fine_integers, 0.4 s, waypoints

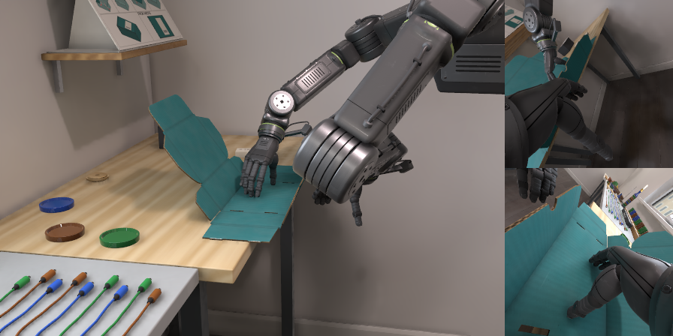R 501 -83 793, 6 2 -100, 6 100 3, 81, tips 13 -10 103, 18 89 104, 4 91 105, -10 90 102, -23 87 86. L 294 10 788, 16 -4 -99, -77 62 -15, 81, tips 13 19 99, 17 -94 102, 4 -94 103, -11 -93 100, -23 -90 85. Base. Camera 19 1153 1221, 37 -89 -28, -93 -38 -3
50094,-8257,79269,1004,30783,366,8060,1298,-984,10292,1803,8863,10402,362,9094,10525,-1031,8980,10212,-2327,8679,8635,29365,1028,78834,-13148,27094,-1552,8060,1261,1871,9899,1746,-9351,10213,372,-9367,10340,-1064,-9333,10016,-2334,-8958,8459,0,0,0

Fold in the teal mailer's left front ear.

49912,-8178,78218,959,30886,103,7274,1300,-423,10442,1803,8763,10402,361,8683,10618,-1026,9000,10206,-2316,8713,8562,28950,9172,78416,-12120,26619,-909,8060,1260,1263,10167,1743,-8508,10573,374,-8790,10557,-1064,-9033,10216,-2362,-8803,8517,12,-11,-2
